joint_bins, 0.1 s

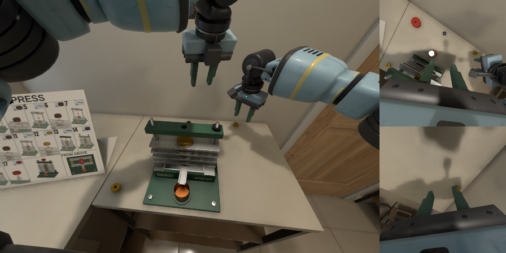R joints 127 21 -97 62 -84 91 -94, 644 -177 125, 4 -6 -100, 71 70 -1, 45. L joints 150 4 -98 68 104 -94 80, 568 5 301, 29 10 -95, 31 -95 0, 38. Torso joints 399. Base. Head 5 42. Camera 200 7 450, 74 7 -67, 9 -100 0

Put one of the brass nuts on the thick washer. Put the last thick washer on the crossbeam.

125 125 128 120 126 125 109 104 120 132 128 128 122 136 112 89 128 128 128 128 128 128
